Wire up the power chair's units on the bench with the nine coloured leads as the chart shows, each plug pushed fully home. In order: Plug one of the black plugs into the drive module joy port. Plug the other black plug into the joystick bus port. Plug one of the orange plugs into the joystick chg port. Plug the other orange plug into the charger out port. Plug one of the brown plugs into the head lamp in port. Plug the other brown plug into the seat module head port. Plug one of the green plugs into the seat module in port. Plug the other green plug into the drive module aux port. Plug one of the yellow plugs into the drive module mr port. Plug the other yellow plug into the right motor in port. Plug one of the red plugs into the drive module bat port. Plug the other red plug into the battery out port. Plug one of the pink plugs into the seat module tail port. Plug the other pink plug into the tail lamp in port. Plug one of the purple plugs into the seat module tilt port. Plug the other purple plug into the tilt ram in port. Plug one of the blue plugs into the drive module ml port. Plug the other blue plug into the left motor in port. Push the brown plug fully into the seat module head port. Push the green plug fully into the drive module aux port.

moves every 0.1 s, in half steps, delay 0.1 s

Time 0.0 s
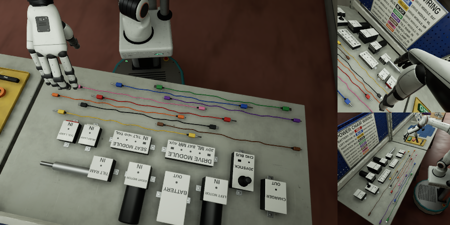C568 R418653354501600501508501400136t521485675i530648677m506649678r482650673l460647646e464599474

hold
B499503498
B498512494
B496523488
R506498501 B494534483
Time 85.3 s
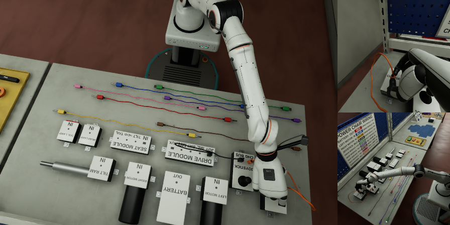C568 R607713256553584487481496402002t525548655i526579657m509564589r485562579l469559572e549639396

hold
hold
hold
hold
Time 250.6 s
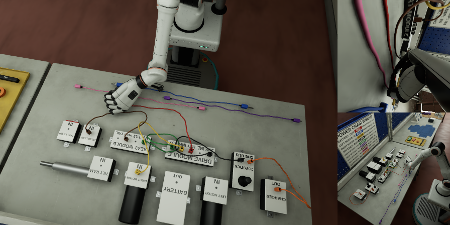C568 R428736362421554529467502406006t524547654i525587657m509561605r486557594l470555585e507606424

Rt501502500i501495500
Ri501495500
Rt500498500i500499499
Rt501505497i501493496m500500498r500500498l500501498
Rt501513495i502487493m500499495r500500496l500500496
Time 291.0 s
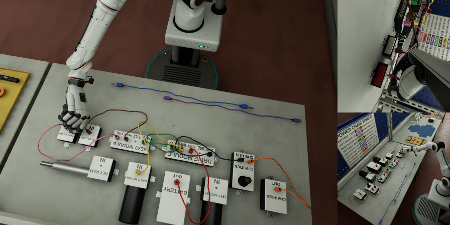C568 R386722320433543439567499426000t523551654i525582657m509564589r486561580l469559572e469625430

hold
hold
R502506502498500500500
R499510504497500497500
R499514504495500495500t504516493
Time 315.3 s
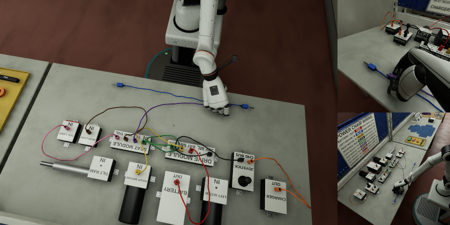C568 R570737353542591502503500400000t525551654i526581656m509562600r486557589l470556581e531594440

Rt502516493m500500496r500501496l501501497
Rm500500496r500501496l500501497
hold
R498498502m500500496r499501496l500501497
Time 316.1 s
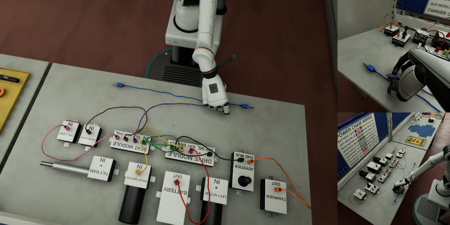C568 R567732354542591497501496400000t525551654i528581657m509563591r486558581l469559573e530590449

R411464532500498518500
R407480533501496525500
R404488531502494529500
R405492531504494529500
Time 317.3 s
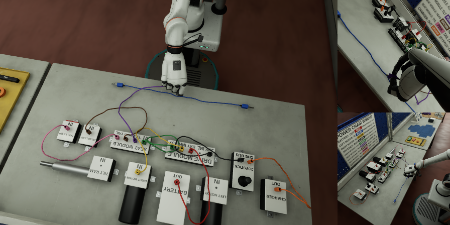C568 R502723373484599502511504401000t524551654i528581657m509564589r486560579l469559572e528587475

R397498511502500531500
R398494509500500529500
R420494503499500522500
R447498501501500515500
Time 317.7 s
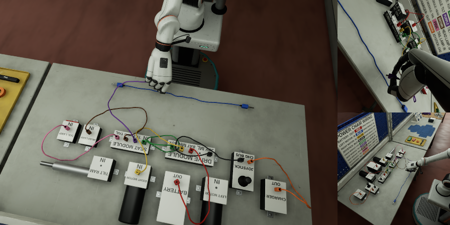C568 R481721375464593503510507401000t524551654i528581657m509564589r486560579l469559572e528587474

R463498500500500510500
R465496499498502510500
R468494497498502508500
R470492498498500508500
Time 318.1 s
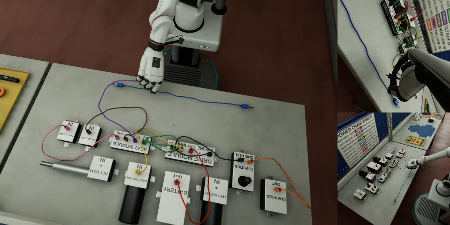C568 R472720375458591503509507401000t524551654i528581657m509564589r486560579l469559572e527587472

R470492498498500508500
R475492495499500506500
R477490491497498503500
R479488492497498505500
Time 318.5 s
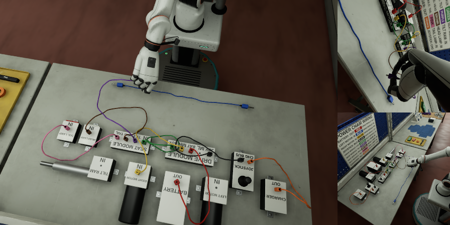C568 R466718373454589502509507401000t524551654i528581657m509564589r486560579l469559572e526587471

R479488493497498505500
R479490492497498503500
R479488492497498503500
R479488492495498505500
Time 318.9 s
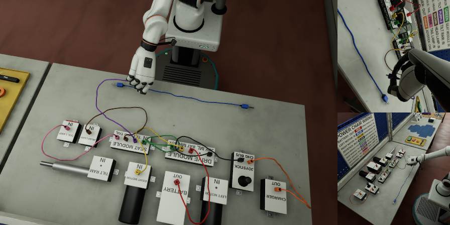C568 R462716371451587501509507401000t524551654i528581657m509564589r486560580l469559572e525587470

R475484484494498507500e496498491
R460468465494496509500e483488476
R449452442493494513500
R441444422492492517500
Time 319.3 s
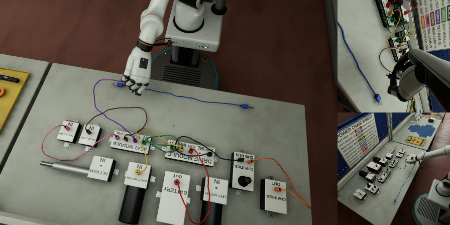C568 R456712367448585499510505401000t524551654i528581657m509564589r486560579l469559572e524587468

R435430400492490521500
R448442399495490522500
R464454409498492518500
R474456411500494518500
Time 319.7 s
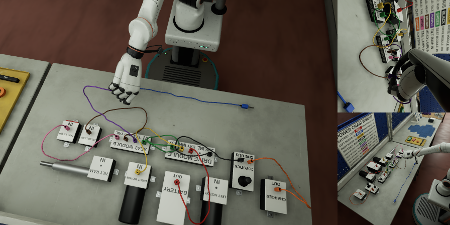C568 R444702348437578494515504401000t524551654i528581657m509564589r486560579l469559572e518589457

R474458409500496520500
R478468403497496522500
R476472401495496523500
R478476399492496527500
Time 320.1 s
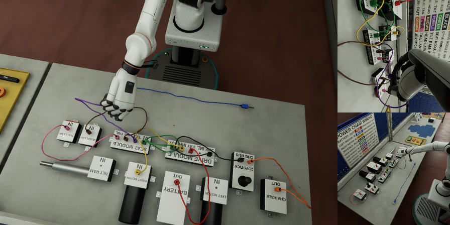C568 R438696328427568492517507402000t524551654i528581657m509564589r486560579l469559572e513594443

R481480396490494529500
R484486394486494528500
R485490397484492527500
R488496395482490527500
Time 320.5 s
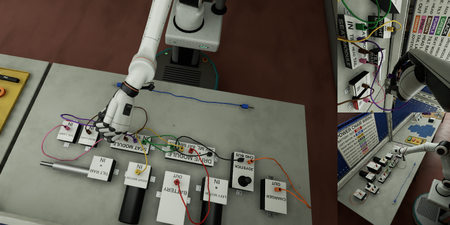C568 R432693305415552487518505402000t524551654i528581657m509564589r486560579l469559572e510603427

R487502397481492523500
R489516406485492513500
R490528420489494506500
R494536450493494503500
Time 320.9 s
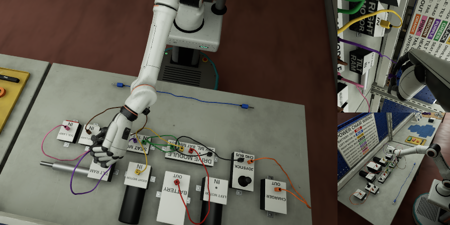C568 R428695283410540480521498402000t524551654i528581657m509564589r486560579l469559572e506616412

R500536480498494502500
R503522497
hold
R502500502500498500500
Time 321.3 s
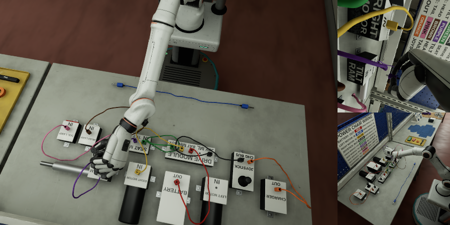C568 R428702278411539478523497403000t524551654i528581657m509564589r486560579l469559572e505620409

hold
hold
hold
hold
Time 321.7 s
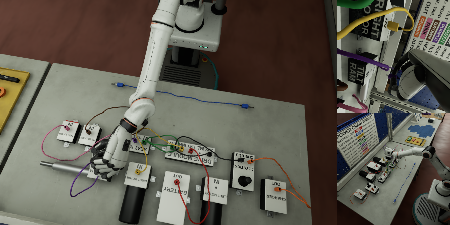C568 R428702279411539477523497403000t524551654i528581657m509564589r486560579l469559572e505620409

hold
R502498502
hold
hold
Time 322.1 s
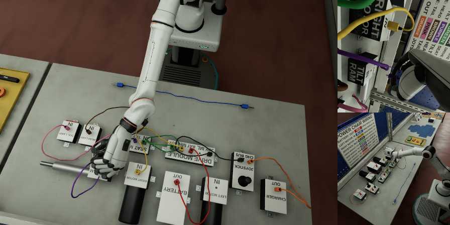C568 R428702279411539477524497403000t524551654i528581657m509564589r486560579l469559572e505620409

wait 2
R500514502500502498500
R499530504499504496500
R501540504499504494500
R501538504499504494500
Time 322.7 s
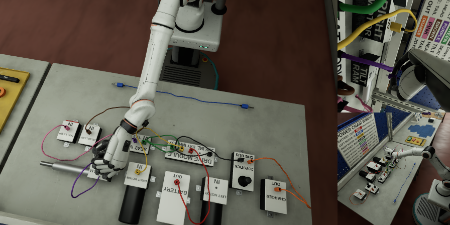C568 R428707279411541479522496402000t524551654i528581657m509564589r486560579l469559572e505622407

R499536504499504496500t504516493r500501500l500501500
R500526502500502498500t503516493
R500514502500502498500
hold
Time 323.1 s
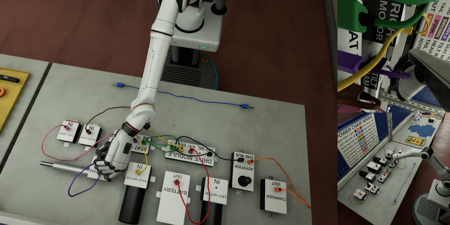C568 R428714279412544481519496402000t524551654i528581657m509564589r486561580l469560572e504625405

hold
R501500504
R501504504
R502508502498498500500
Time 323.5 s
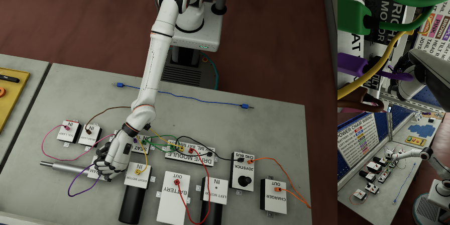C568 R428715280412544481518496402000t524551654i528581657m509564589r486561580l469560572e504625405

R502508502
R500508502500500500500
R500506502
hold
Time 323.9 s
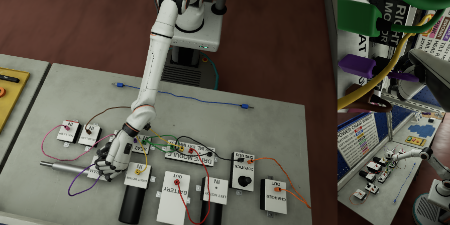C568 R428717279412544481519495402000t524551654i528581657m509564589r486561580l469560572e504626405

hold
hold
R499508504498500500500
R499512504494500499500
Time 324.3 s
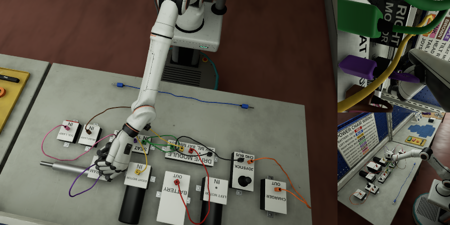C568 R428717279412544481519495402000t524551654i528581657m509564589r486561580l469560572e504626405

R499516504492500498500
R497520505494500499500
R497522505496500499500
R499524504497500497500
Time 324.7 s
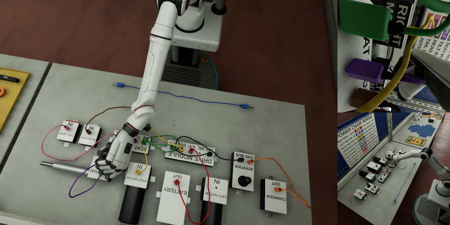C568 R428718279412543478519489402000t522552653i528582657m509564589r486561580l469560572e503627404

R499526504
R497522503
R497520503
hold
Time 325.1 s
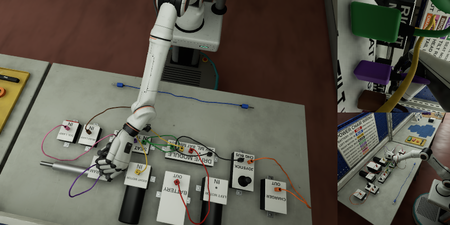C568 R428719280413544477519487403000t522552653i527582657m509564589r486561580l469560572e503628404

hold
R501520506
R502522509
hold
hold
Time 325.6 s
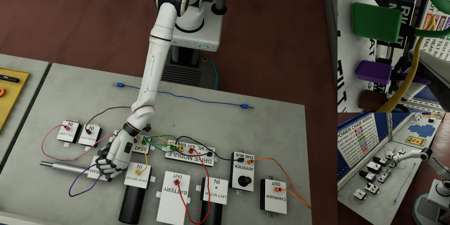C568 R428719280413544477519487403000t521552653i527582657m509564589r486561580l469560572e503627404

R501508504
R502496502t505510495i501488493m500499503r500499502l501499502
R502494502t503499499i499500497m500497510r500499505l502497507
R502496502t502492501i498508499m499500511r500499509l501498507
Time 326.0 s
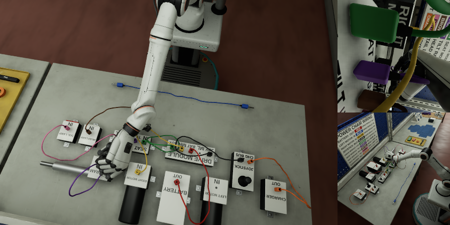C568 R428719280413545478519488402000t523551653i527582657m509563591r486560581l469559573e503627404

Rt502491502i498509500m499500509r500498506l500498505
Rt501491502i498509501m500500508r500499503l500499502
Rt501494501i499503501m500499505r500500503l500500502
R502494502r500500503l500500502
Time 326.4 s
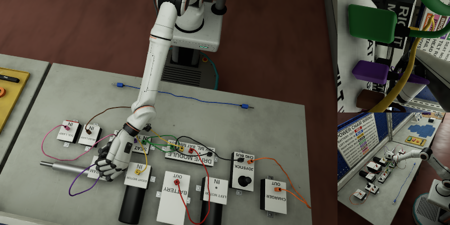C568 R428719280413544478519488402014t524542655i525592657m509562604r486558588l469556580e503627404

R509474504498498502500l500500502
R517450508r500500503l501500502
R528424512496498501500t499502500r500499502l501500502
R536410514494496501500t499503500r500499502
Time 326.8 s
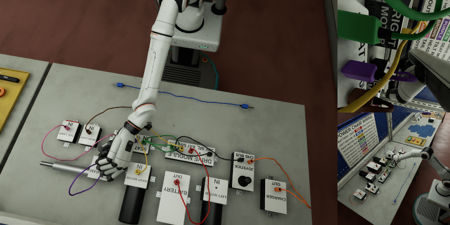C568 R431711280413543476520487403016t525539655i525592657m509562605r486558592l469556583e506620409

R547406520495492493500l500499501
R556418526499488484500l500499501
R570442537505486477500
R582466546508484471500
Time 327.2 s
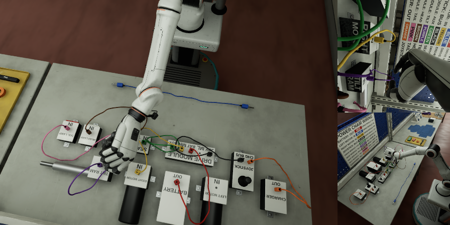C568 R442693284418548468526482405013t524542655i525592657m509562605r486557593l469556584e511606422

R588482549513486468500
R585492551515488466500
R587496551515490468500
R585498551514492470500
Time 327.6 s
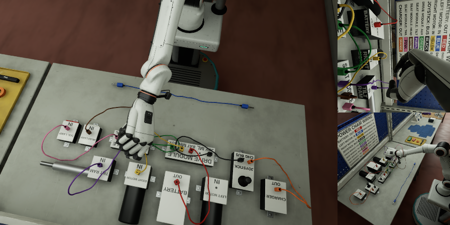C568 R463690295435568465533484407013t524542655i525592657m509562605r486557593l469555584e517597435

R562500536513496478500
R534502522507498487500
R516502510504500493500
hold
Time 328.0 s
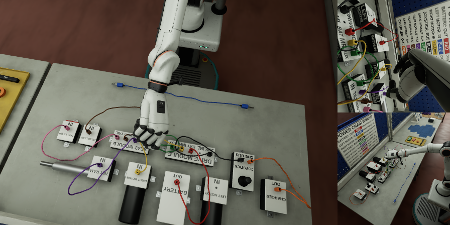C568 R475691301445577468533485407013t524542655i525592657m509562605r486557593l469555584e519594440

hold
R499498504502500498500
hold
hold
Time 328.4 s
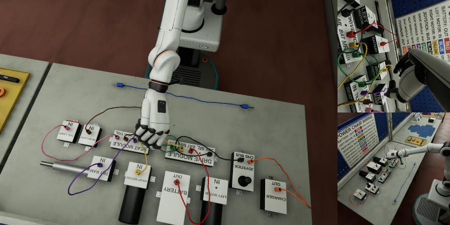C568 R476691301446578468534485407013t524542655i525592657m509562605r486557593l469555584e519594440

hold
R510504512501502494500
R522508521503504486500
R533510527505504485500
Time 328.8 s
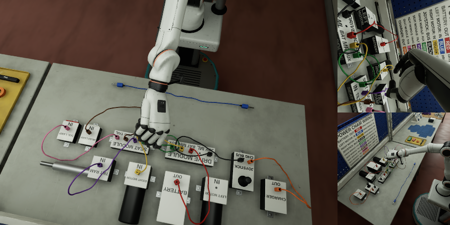C568 R477692303449580470532485406013t524542655i525592657m509562605r486557593l469555584e519594442

R554516534508504481500
R577522541509506475500
R583522544512508474500
R585524545514508474500
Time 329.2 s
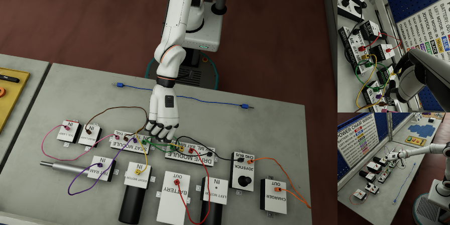C568 R492696310462589475526485405013t524542655i525592657m509562605r486557593l469555584e522592447

R583524542512508474500
R585524543512510474500
R587524543512510474500
R587526545510512473500
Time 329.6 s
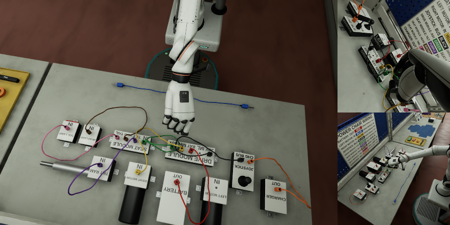C568 R511702320478596485517489402013t524542655i525592657m509562605r486557593l469555584e525590451

R585524543509514475500
R587526545507514475500
R585526543505514475500
R587526545506514473500
